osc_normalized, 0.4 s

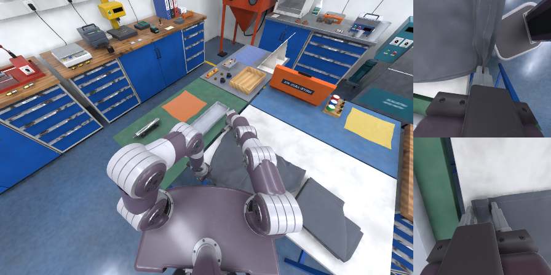R 665 -169 838, 28 -20 -94, -58 -82 1, 42. L 275 13 841, 2 -21 -98, -79 59 -15, 3. Base. Camera 13 3 1691, 55 3 -84, 5 -100 0

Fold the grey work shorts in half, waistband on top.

[0.000, 0.000, 0.000, -0.004, -0.007, -0.003, 0.33, 0.000, 0.000, 0.000, 0.000, 0.000, 0.000, 1.00, 0.000, 0.000, 0.000]
